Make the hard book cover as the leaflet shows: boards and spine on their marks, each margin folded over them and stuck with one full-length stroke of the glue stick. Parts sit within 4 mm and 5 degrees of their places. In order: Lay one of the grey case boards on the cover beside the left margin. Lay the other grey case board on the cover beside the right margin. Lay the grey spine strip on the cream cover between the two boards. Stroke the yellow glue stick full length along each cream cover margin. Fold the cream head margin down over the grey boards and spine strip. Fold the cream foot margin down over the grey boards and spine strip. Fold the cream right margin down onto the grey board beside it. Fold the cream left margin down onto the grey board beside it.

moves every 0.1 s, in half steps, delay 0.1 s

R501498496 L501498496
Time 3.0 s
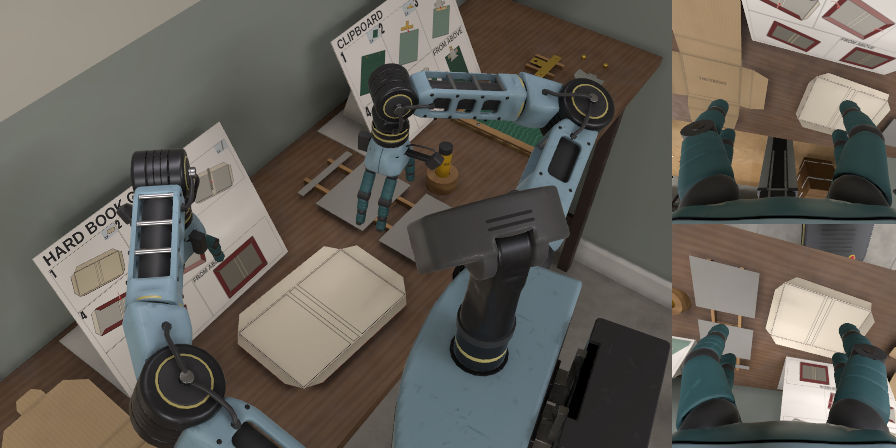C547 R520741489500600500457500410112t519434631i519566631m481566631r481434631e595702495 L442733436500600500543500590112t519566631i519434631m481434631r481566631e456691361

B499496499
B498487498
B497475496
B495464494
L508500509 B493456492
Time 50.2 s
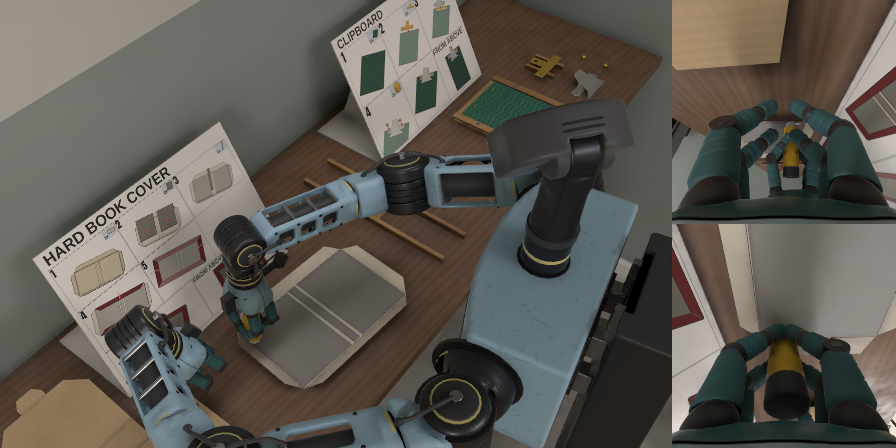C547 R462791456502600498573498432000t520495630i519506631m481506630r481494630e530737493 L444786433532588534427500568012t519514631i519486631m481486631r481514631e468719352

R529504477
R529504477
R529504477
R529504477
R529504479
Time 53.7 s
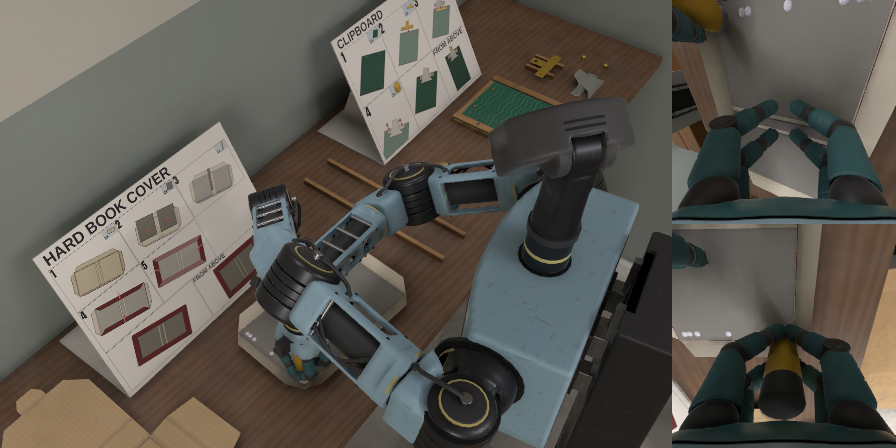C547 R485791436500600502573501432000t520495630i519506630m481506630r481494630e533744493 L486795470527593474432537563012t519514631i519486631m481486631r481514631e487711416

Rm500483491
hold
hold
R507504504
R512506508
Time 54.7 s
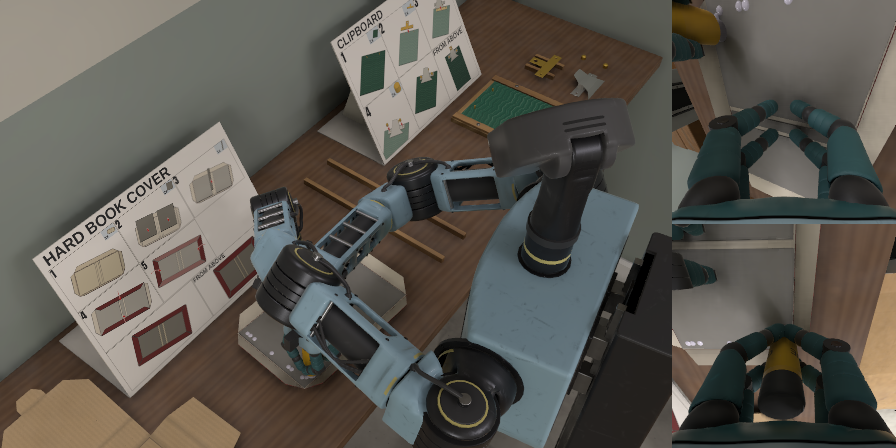C547 R489791440499600502573502432000t520495630i519506630m481506630r481494630e536745499 L487797470527593474431537562011t519513631i519486631m481486631r481513631e487712417

R531506531
R528506533
R528506533 Lt500503501
R528506533 L503506497498500499500r500503502
R531506531
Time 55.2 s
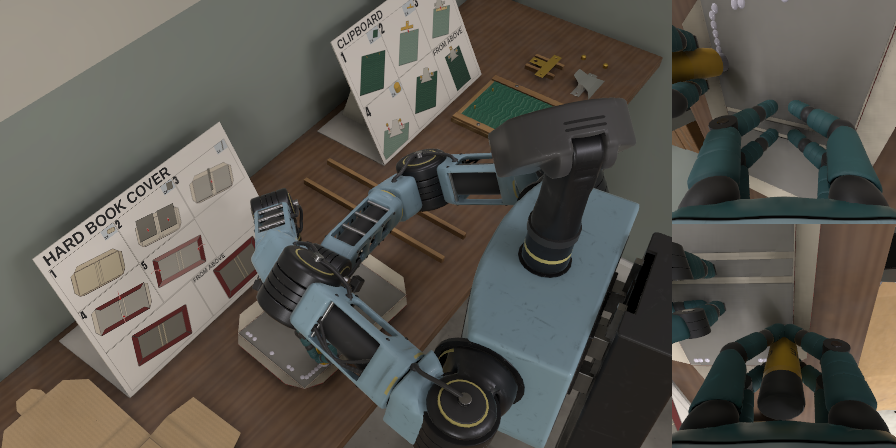C547 R495791446499600502573502432000t520495630i519506630m481506630r481494630e540746505 L487797470527593475431537562010t518512630i519486631m481486631r481512630e487713417

R530506533 Lt500504501r500504502
R531506531 Lt500505501r500505502
R529506531506498493500e511486526
R527504528511498489500e500478516 Lr500506502
R526504528511500489500e496472515 Lt500505502
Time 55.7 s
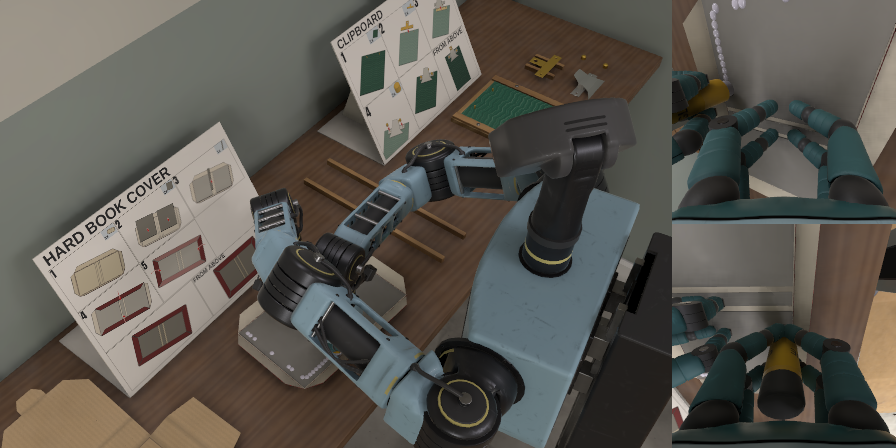C547 R500791452501600504574502433000t520495630i519506630m481506630r481494630e543745511 L487797470527593474431537562011t518513630i519486631m481486631r481512630e487713417

R526504528e504476522 Lr500506503
R527504528e511478528 Lt500505502r500507503
R527504530e517482530
R527504528e521486531 Lt500505502
R527504530 Lt500506502r500508503
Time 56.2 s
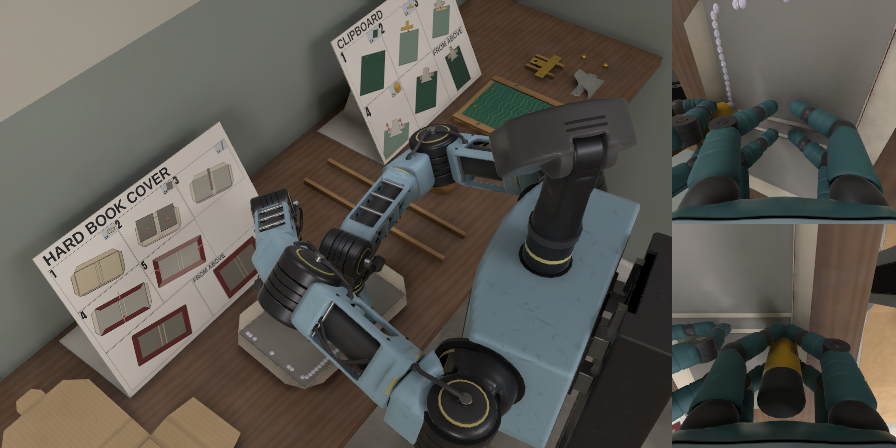C547 R505791457504600507574502433000t520495630i519506630m481506630r481494630e546741516 L487797470527593474431537562011t518513631i519486631m481486631r481512631e487713417

R528506533498500501500
R532506536492500506500
R532506536492500508500 Lr500509503
R532506536 L502508499
R530506533
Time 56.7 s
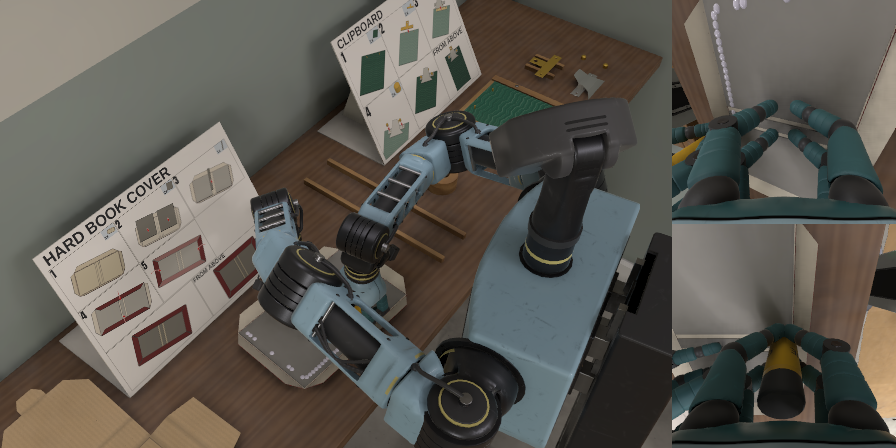C547 R511791463500600503574502432000t520495630i519506630m481506630r481494630e555740524 L487797470527593474431537562012t518514631i519486631m481486631r481513631e487713417

R530506533
R531506531 Lr500510503
R530506533
R530506533 Lt500506502
R530506533 Lr500511503
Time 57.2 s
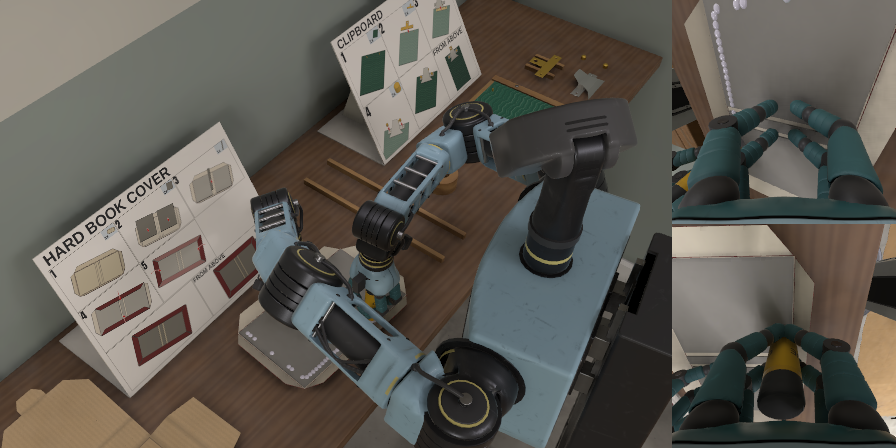C547 R517791469499600502574502432000t520495630i519506630m481506630r481494630e562739529 L487797470527593474431537562011t519514631i519486631m481486631r481513631e487713417

R530506533
R530506533 Lt501507502
R530506533 Lr500511503
R528506533
R528506533 Lr500512503
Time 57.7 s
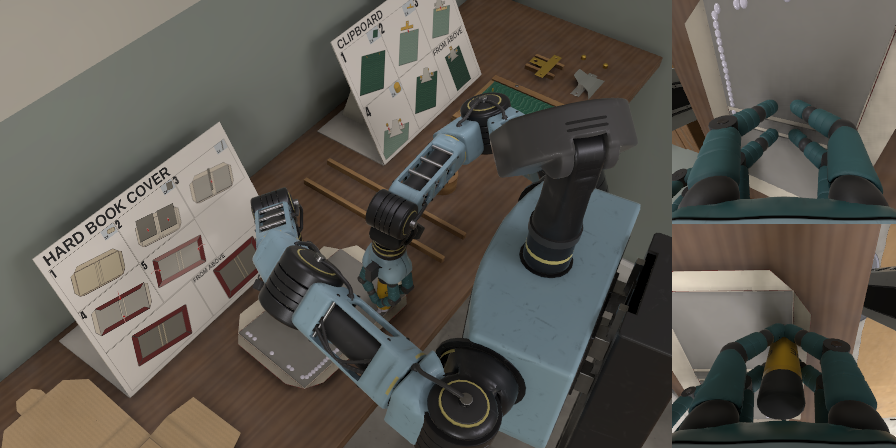C547 R522791476500600502574502432000t520495630i519506630m481506630r481494630e571737533 L487797470527593474431537562012t519514631i519486631m481486631r481513631e487713417

R528506533501500498500
R529506531
R526504528 Lt500506502
R521500522501500502500
R513496514503500505500 Lr500512503
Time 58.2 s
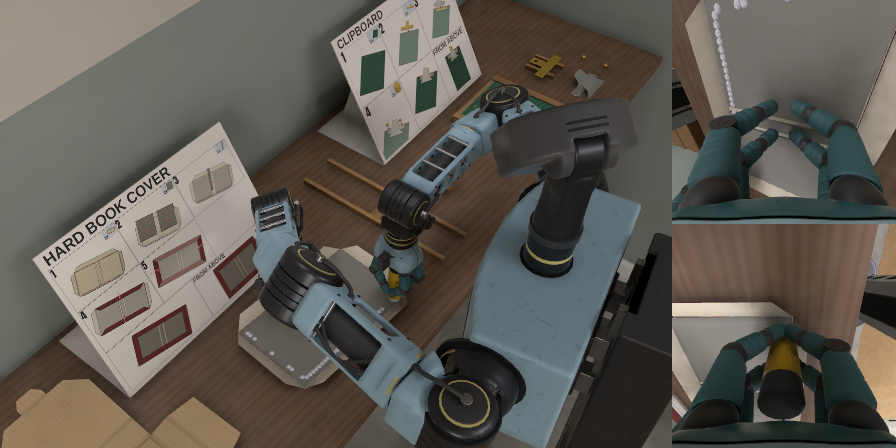C547 R527791481499600502574502432000t520495630i519506630m481506630r481494630e579735536 L487797470527593474431537562012t519514631i519486631m481486631r481513631e487713417

R508498508502500507500
R503504503t499510495i500484492m500485492r500516492
R496506505t499508496i500487494m500488494r500512494 Lr500513503
R489506509m500487494r500513494
R484506514t499510495i500485492m500485492r500515492 Lt500507502
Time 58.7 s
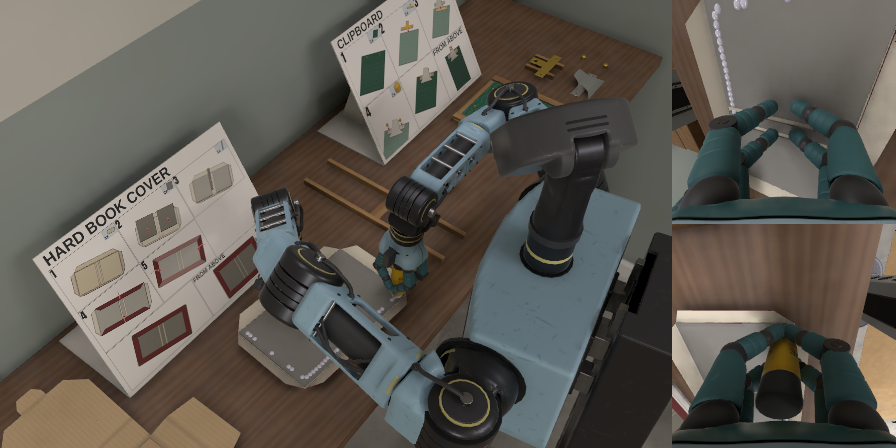C547 R528791483497600503574505433000t520495630i519506630m481506630r481494630e581734537 L487797470527593474431537562012t519514631i519486631m481486631r481514631e487713417

R478506519t499511495i500483491m500484491r500517491
R475504522i500482491m500483491r500518491
R473504522
R473504522 Lt500506502
R473504522
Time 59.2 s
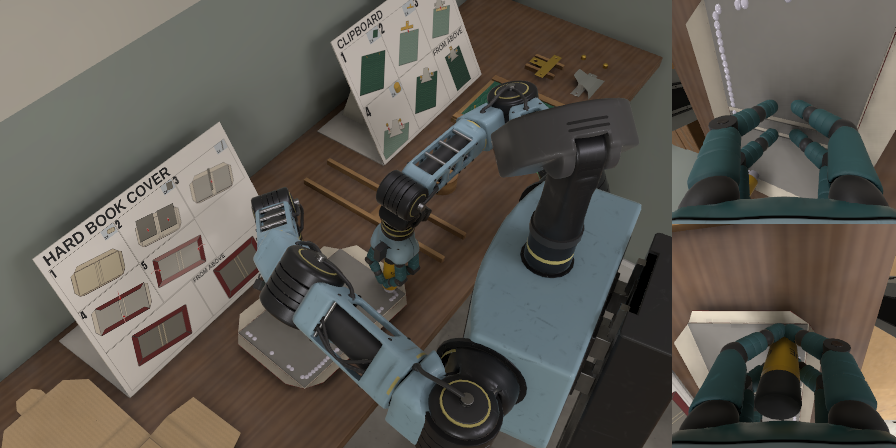C547 R524791487497600503574505432000t520495630i519506630m481506630r481494630e581734537 L487797470527593474431537562013t519515631i519486631m481486631r481514631e487713417

R475504524
R475504524 Lt499505502r500513504
R475504522
R473504522
R473504522
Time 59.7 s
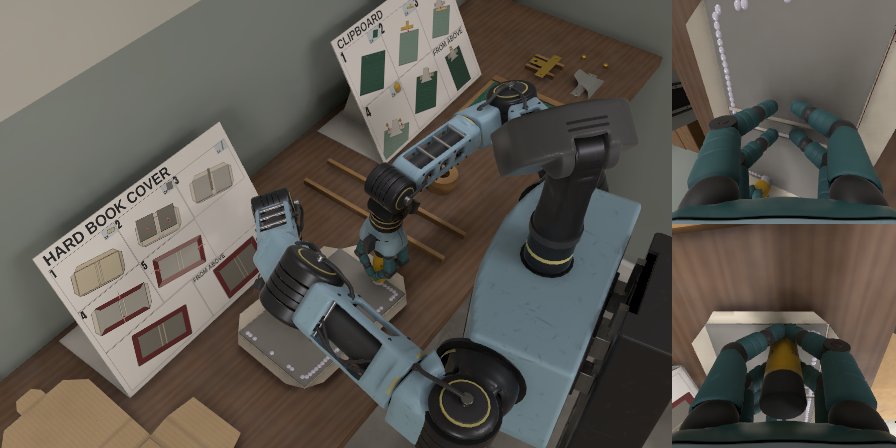C547 R519791491497600503574505432000t520495630i519506631m481506630r481494630e580733537 L487797470527593474431537562012t518514631i519486631m481486631r481514631e487713417

R473504524
R473504524 L501496498t500505502e495502495
R475504522 L499478496e488496490
R475504522 L482464483t500504501r500512503e474488472
R476504520 L459454462t500499499e464474457
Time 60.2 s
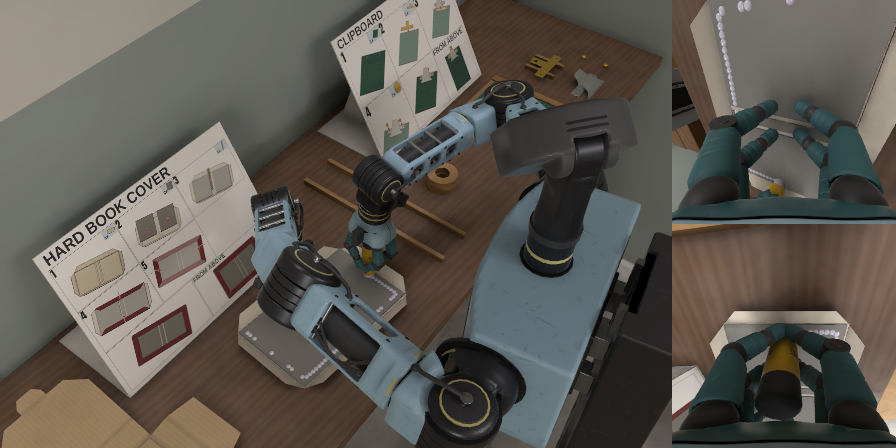C547 R514791496497600503574504432000t520495630i519506631m481506630r481494630e579733537 L486794470527593474431537562017t518519633i519486631m481486631r481524634e485712415

R476504520 L430454437t500496498r500494498e455470438
R476504520 L407464416502500499500t500496498r500490497e449472428
R476504520 L394474404513498497500t500497499r500489497
R473504522 L391482399528496497500
R474504520 L397486401544494498500
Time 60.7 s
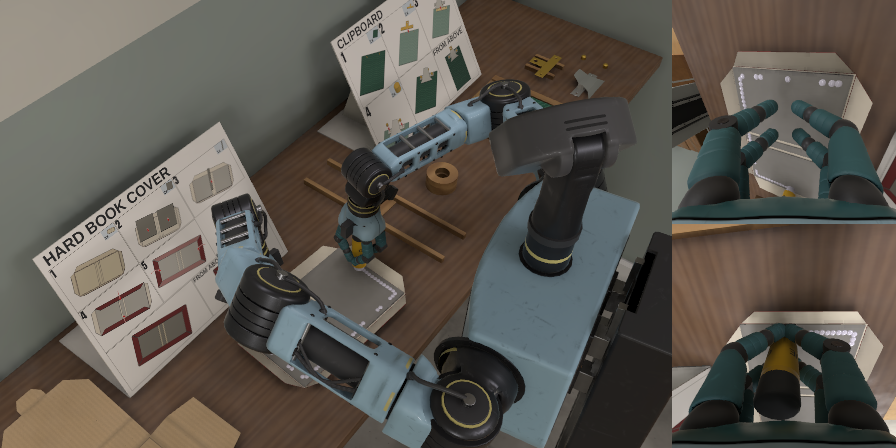C547 R509791500497600503574504432000t520495630i519506631m481506630r481494630e577733536 L468787455528594480431534564013t518515631i519486631m481486631r481516632e474705398

R476504520 L404490403557492495500
R476504520 L412492407564492495500
R475504522 L417494411566490495500
R475504522 L428496424557490495500
R477504523 L440496438547492496500
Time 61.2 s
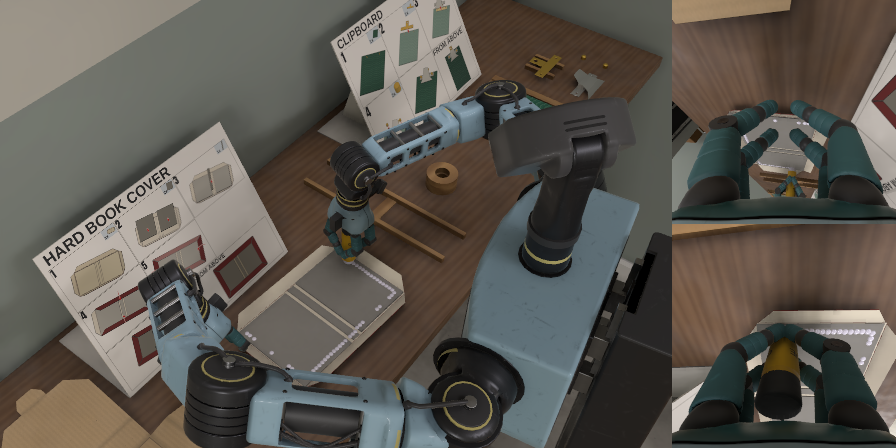C547 R504791504497600503574504432000t520495630i519506631m481506630r481494630e575733536 L450786438531592522427509568012t518514631i519486631m481486631r481514631e467707363

R483504518 L462498458529496500500
L481498478516498500500
L494500492
hold
hold
